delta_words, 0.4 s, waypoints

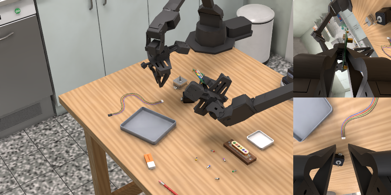R -6 995 1414, 4 100 2, -31 -1 95, 25. L 135 921 1317, -23 -2 97, -59 80 -12, 10. Camera 1907, -3 60 80, 100 5 0

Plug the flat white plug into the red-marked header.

R left 2 down 49 ccw 1 L tipnear 7 ccw 1 tipleft 29 close 10
